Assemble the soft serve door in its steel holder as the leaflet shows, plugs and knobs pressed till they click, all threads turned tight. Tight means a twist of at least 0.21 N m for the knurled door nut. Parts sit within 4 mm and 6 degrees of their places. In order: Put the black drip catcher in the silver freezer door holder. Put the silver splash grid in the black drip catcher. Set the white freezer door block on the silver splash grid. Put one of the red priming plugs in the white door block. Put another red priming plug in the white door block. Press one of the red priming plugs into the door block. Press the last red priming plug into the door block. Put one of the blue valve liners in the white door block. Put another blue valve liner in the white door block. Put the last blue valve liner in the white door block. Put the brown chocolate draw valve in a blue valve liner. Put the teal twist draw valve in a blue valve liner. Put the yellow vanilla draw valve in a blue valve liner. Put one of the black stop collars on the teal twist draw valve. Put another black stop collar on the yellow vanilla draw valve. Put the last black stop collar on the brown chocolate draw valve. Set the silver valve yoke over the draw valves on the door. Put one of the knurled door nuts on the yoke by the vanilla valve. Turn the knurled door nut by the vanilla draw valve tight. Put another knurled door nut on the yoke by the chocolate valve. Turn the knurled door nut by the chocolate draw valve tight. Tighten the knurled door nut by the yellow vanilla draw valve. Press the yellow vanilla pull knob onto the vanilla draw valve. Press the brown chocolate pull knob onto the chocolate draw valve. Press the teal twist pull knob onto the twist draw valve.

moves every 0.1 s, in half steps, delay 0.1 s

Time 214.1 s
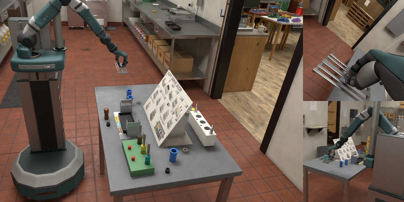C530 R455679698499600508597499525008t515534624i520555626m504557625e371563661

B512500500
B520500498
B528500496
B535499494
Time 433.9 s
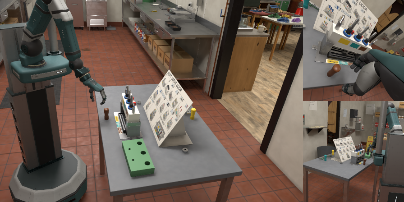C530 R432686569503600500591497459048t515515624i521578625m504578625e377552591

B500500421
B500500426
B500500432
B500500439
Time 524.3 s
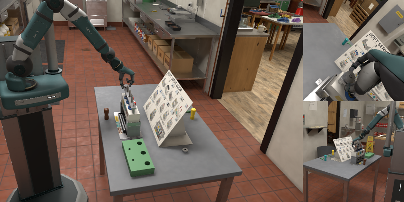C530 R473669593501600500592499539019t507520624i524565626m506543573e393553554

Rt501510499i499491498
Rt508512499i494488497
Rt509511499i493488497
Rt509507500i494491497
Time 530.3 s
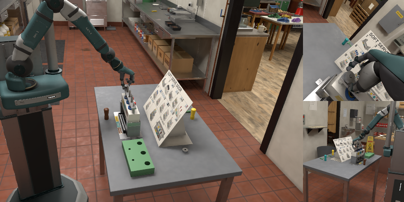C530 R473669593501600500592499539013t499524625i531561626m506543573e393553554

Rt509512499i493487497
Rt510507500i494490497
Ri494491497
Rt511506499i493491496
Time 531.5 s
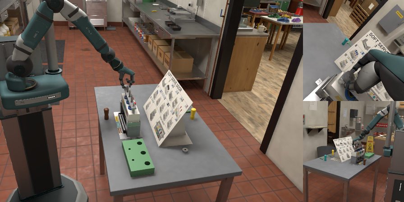C530 R473669593501600500592499539014t515524624i516563626m506543573e393553554

Rt501495500i500504500
Rt495497500i505502500
Rt487501500i511499500
Rt484506500i515495500
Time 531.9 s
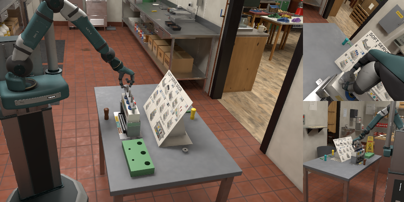C530 R473669593501600500592499539021t516519624i517567626m506543573e393553554

R500502500t487508499i511493499
Rt496509500i504492499
Rt504511500i497489498
Rt508512499i493488497
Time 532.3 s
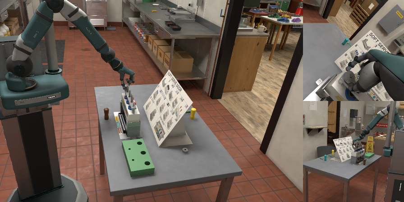C530 R473669593501600500592499539010t499526624i531560625m506543573e393553554

Rt510508500
hold
Rt510507499i494491496
Rt511507498i493491496
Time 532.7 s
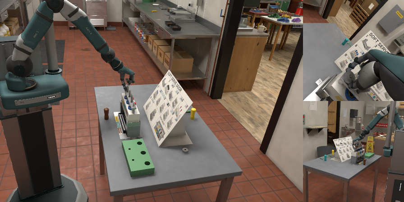C530 R473669593501600500592499539007t503529625i529558626m506543573e393553554

Rt511507498i492491496
Rt512508498i493490496
Rt512510497i494490496
Rt511511497i495489496
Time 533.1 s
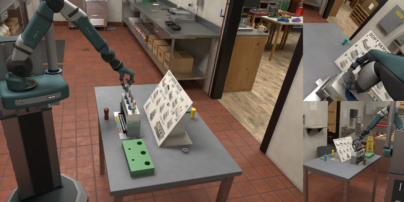C530 R473669593501600500592499539013t508525625i522561626m506543573e393553554

Rt510512497
Rt504499500i497500500
Rt503497500i499503500
Rt501496500i499504500
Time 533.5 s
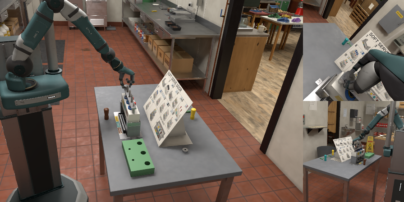C530 R473669593501600500592499539015t516523625i515563626m506543573e393553554

Rt498497499i503503499
Rt490499500i509501500
Rt485504500i514497500
Rt485507500i514493500
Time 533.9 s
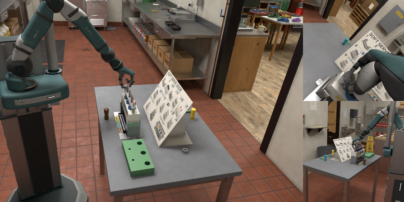C530 R473669593501600500592499539021t513519624i519567625m506543573e393553554

Rt492508500i507492500
Rt501510500i499490499
Rt508512499i494488497
Rt509511499i493488496
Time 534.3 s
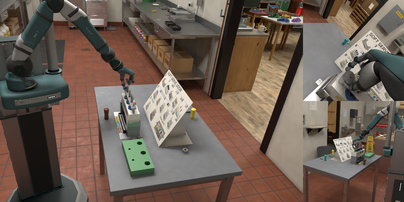C530 R473669593501600500592499539008t500528624i531558626m506543573e393553554

Rt509507499i494491496
Rt510506499i494491496
Rt510506499i493491496
Rt511507498i492491496
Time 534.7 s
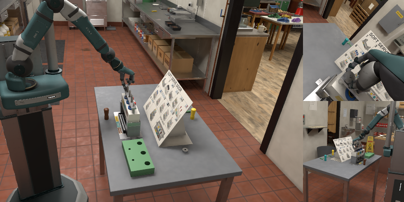C530 R473669593501600500592499539007t503529624i529558626m506543573e393553554

Rt512508498
Rt512509498i494490496
Rt511511497i494489496
Rt510512497
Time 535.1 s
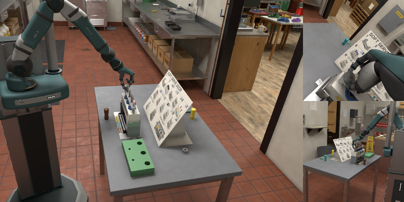C530 R473669593501600500592499539013t510525625i522562626m506543573e393553554

hold
Rt503498500i499502500
Rt502495500i499505500
Rt500496500i501504500
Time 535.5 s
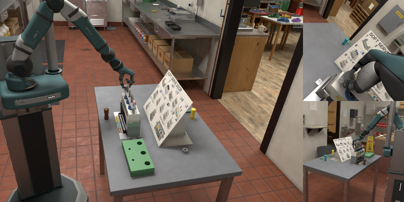C530 R473669593501600500592499539016t516523625i515563626m506543573e393553554

Rt493498500i506502500
Rt486502500i512498500
Rt484506500i515494500
Rt489508499i511493499
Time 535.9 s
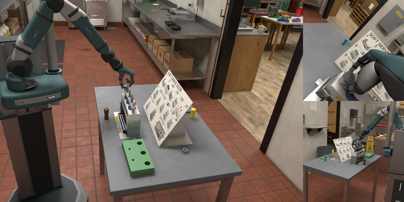C530 R473669593501600500592499539021t510520625i522566626m506543573e393553554

Rt498509500i503491499
Rt505511499i495489497
Rt508512499i492488497
Rt509507499i493490497
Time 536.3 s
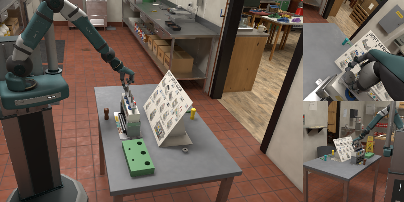C530 R473669593501600500592499539006t501529624i531557625m506543573e393553554

R500502498t509506500i494491497
Rt510506499i494491496
Rt511507498i494491496
Rt511508498i493491496
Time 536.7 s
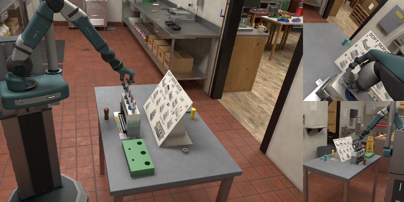C530 R473669593501600500592499539009t504528625i527559626m506543573e393553554

Rt511509498i493490496
Rt511510497i494490496
Ri495489496
Rt508512497
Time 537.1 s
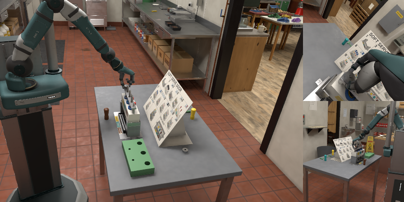C530 R473669593501600500592499539014t512524625i520562626m506543573e393553554

Rt503499500i498501500
Rt501496500i499504500
Rt500496500i499505500
Rt496497500i504503500
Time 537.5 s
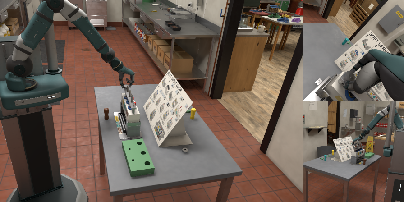C530 R473669593501600500592499539017t517522624i515564626m506543573e393553554

Rt489500500i510500500
Rt484505500i515495500
Rt486507500i513493500
Rt494509500i506492499
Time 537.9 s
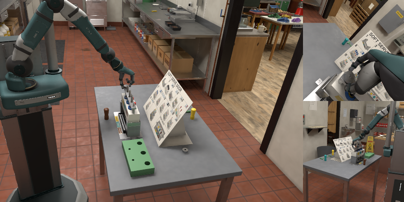C530 R473669593501600500592499539019t506520625i525565626m506543573e393553554

Rt503511499i498490498
Rt508512499i493488497
Rt510508499
hold
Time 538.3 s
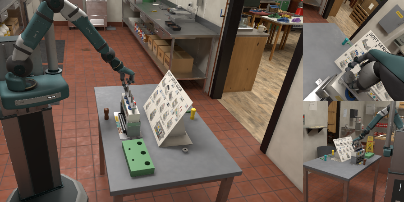C530 R473669593501600500592499539005t501530624i531558625m506543573e393553554

Rt510506499i494490496
Ri493491496
Rt510507499i492491496
Rt511508498
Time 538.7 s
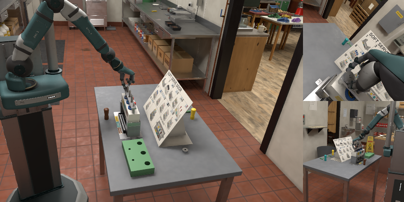C530 R473669593501600500592499539008t504528624i528559626m506543573e393553554

Rt511509498i494490496
Ri495489496
Rt509511497i496489496
Rt503499499i498500499
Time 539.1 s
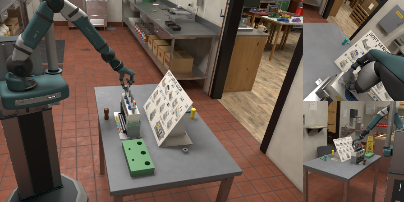C530 R473669593501600500592499539013t510525625i520562626m506543573e393553554

Rt501497499i499503499
Rt500495500i500504500
Rt498497500i502503500
Rt493500500i507500500
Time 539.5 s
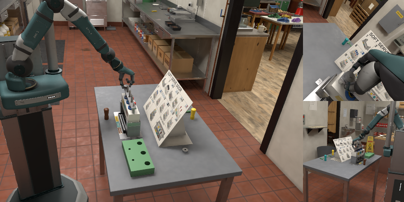C530 R473669593501600500592499539018t513521624i518565625m506543573e393553554

Rt489504500i511496500
Rt488506500i511494500
Rt493507500i506493499
Rt501509500i500492499
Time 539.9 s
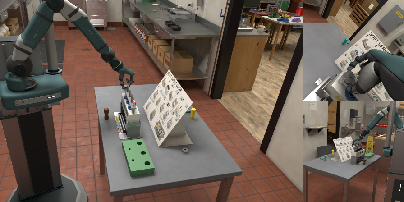C530 R473669593501600500592499539016t502523624i529563626m506543573e393553554

Rt507511500i495489498
Rt509512499i493488497
Rt509507500i494490497
hold
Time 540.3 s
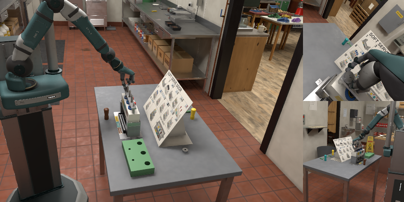C530 R473669593501600500592499539006t502530625i530557626m506543573e393553554

hold
Rt508507499i494491496
hold
Rt509507499
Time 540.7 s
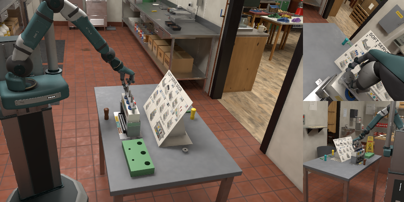C530 R473669593501600500592499539007t503529625i529558626m506543573e393553554

hold
Ri496490497
hold
Rt504508499i497491497
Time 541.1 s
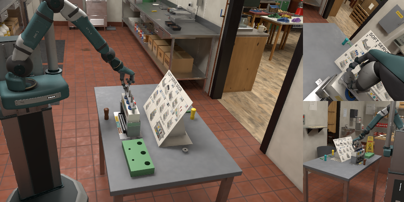C530 R473669593501600500592499539009t504528625i527559626m506543573e393553554

Rt499501499i500497498
Rt496496499i503502499
Rt498495500i502504500
Rt503494500i497505500
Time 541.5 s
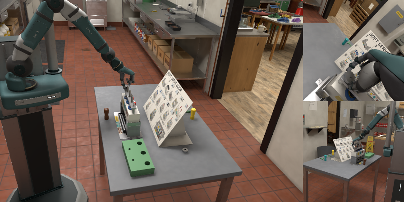C530 R473669593501600500592499539010t502527624i529560625m506543573e393553554

Rt508494500i491505500
R500502500t512496500i488504500
Rt499500500i501500500
Rt501502500i499503500m500500501
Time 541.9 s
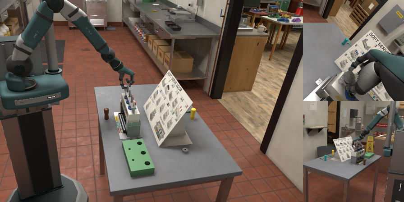C530 R473669593501600500592499539020t509520624i521566625m506543573e393553554

Rt505503500i496505500
Rt507502500m500500501
Rt505499500i496504500
R498502500500500502500i498503500
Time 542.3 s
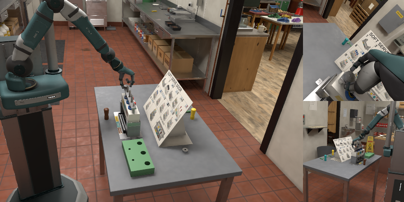C530 R473669593501600500592499539020t514522624i517571626m506543574e393553554

R496502502
Rt500499500i499501500
hold
hold
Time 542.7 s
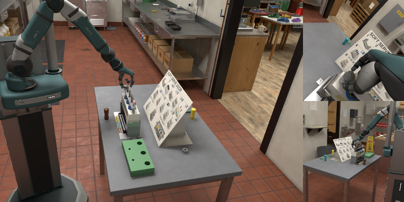C530 R473669593500600500592500539023t515520624i515573626m506543574e393553555

Rt500505500i500495500
hold
Rt500505500i500494500
Rt500499500i500494500
Ri500494500
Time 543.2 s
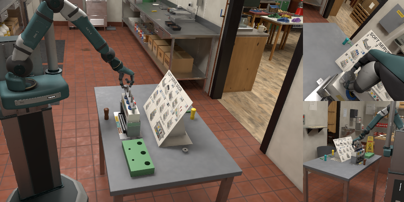C530 R473669593500600500592500539017t515524624i515568626m506543574e393553555

Ri500494500
Rt500503500i500497499
Rt500508499i501494498m500500498
Rt501512498i502490497m500500497
Ri502489497m500500497
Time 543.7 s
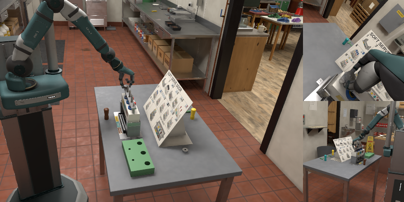C530 R473669593500600500592500539015t515524624i515564626m507543573e393553555

Rt500511498i501488497m500500497
Rm500500497
Rm500500497
Ri502489497m500500497
hold
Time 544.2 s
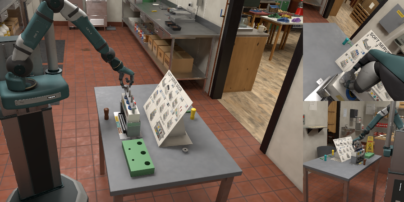C530 R473669593500600500592500539014t515525625i515564626m507544568e393553555

Rt501511498m500500497
hold
Rm500500497
hold
hold
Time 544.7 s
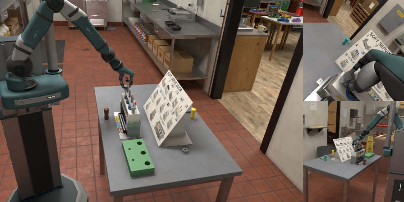C530 R473669593500600500592500539014t515525625i515564626m507544564e393553555

Rt501508498i501493498m500500502
Rt500497500i500503500m500500503
Rt499495500i501505500m500500503
Rt494497500i506503500m500500503
Rt487501500i512499500
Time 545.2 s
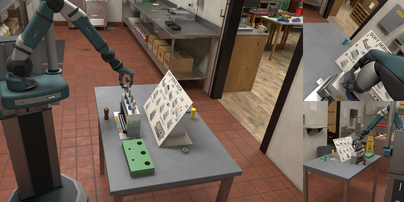C530 R473669593500600500592500539019t515522625i516568626m507544566e393553555

Rt484506500i515494500m500500502
Rt488508500i511492500m500500502
Rt496509500i503491499
Rt505511500i496489498
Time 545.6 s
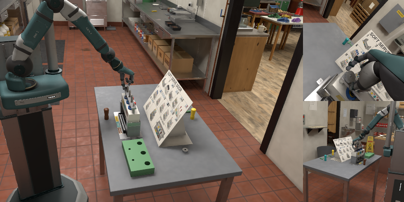C530 R473669593500600500592500539011t498527625i532562626m507543569e393553555

Rt510512499i493488497m500500501
Rt511507500i494491498
Ri494492497m500500501
Rt511506499i494492496
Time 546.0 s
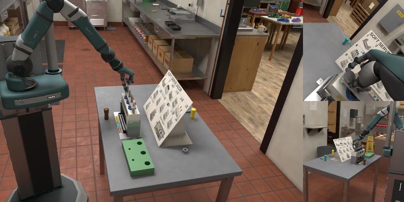C530 R473669593500600500592500539005t501531625i530558626m507543570e393553555

Rt511507498i493492496
Rt512508498i492492496
Rt513508498i492491497
Rt512510497i493490496
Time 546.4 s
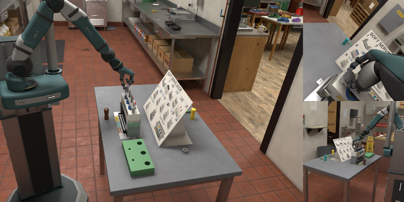C530 R473669593500600500592500539011t506527625i524562626m507543571e393553555

Rt511511497i494489497m500500501
Rt509512497
Rt504500500i498501500
Rt503497500i500503500
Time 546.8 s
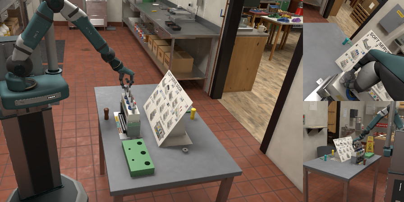C530 R473669593500600500592500539014t515525625i515564626m507543571e393553555

Rt502496500i500504500
Rt497497500i503503500
Rt489500500i509500500
Rt483505500i515496500
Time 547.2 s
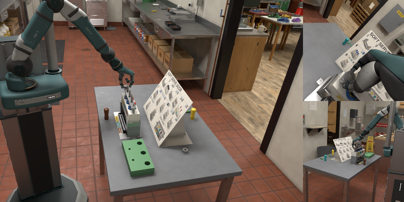C530 R473669593500600500592500539020t515521625i517568626m507544572e393553555

Rt484508500i514492500
Rt492509499i508492499
Rt501510499i499490498
Rt508512499i493488497
